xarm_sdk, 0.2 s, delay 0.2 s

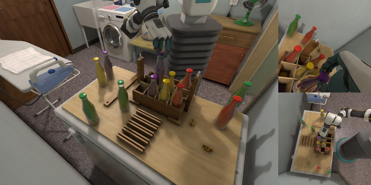R 443 -282 1133, 8 0 -100, 83 56 7, 17, tips 15 29 124, 24 62 125, 7 62 125, -10 42 56, -22 42 51. Base. Camera 974 -381 1425, -71 0 -70, 2 100 -3
arm.set_servo_cartesian([442.8, -281.6, 1132.6, 176.1, 2.4, 123.8])
arm.set_gripper_position(155)
arm.move_thumb(14.9, 29.0, 123.8)
arm.move_index(23.7, 61.5, 125.1)
arm.move_middle(6.6, 61.5, 125.3)
arm.move_ring(-9.9, 42.3, 55.9)
arm.move_little(-21.7, 41.5, 51.0)
base.move(0.0, 0.0, 0.0)

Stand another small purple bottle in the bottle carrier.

arm.set_servo_cartesian([441.8, -281.4, 1116.2, 176.1, 2.4, 123.8])
arm.set_gripper_position(24)
arm.move_thumb(16.9, 45.9, 118.5)
arm.move_index(22.7, 52.5, 122.5)
arm.move_middle(6.1, 52.3, 121.4)
arm.move_ring(-10.0, 42.6, 55.6)
arm.move_little(-21.3, 41.6, 51.0)
base.move(0.0, 0.1, 0.0)
